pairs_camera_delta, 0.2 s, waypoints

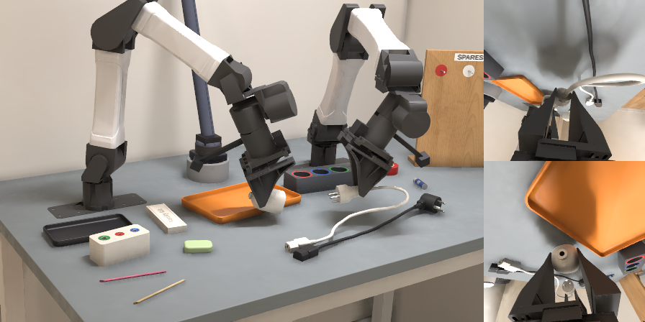R 35 74 1492, 38 84 38, -12 -36 93, 43. L 242 56 1492, -55 81 20, 19 36 -91, 27. Camera 1347, 4 -95 -30

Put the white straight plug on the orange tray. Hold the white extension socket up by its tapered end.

R: position x=-18 y=-5 z=-24 rotation rx=-1.0 ry=+4.9 rz=-8.5 grip=-5 | L: position x=-61 y=-19 z=+46 rotation rx=+0.1 ry=+1.0 rz=+7.2 grip=-4
